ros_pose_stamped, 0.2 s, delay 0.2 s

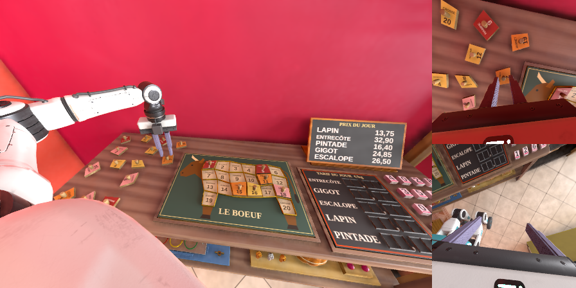R 335 -382 269, 0 0 -100, 0 -100 0, 128. L 398 506 50, 0 0 -100, 74 -67 -1, 28. Base. Head 36 38. Camera 140 51 468, 64 46 -62, 59 -81 0
right_pose: {position: {x: 0.3351, y: -0.3822, z: 0.2690}, orientation: {x: 1.000, y: -0.001, z: 0.000, w: 0.000}}
right_gripper: {position: 0.1280}
left_pose: {position: {x: 0.3981, y: 0.5060, z: 0.0495}, orientation: {x: -0.914, y: -0.407, z: 0.000, w: 0.003}}
left_gripper: {position: 0.0284}
base: {forward: 0.0000, left: 0.0000, turn_left: 0.000}
head: {pan: 0.628, tilt: 0.663}

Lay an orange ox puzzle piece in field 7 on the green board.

left_pose: {position: {x: 0.3961, y: 0.5054, z: 0.0291}, orientation: {x: -0.914, y: -0.407, z: 0.000, w: -0.002}}
head: {pan: 0.626, tilt: 0.663}
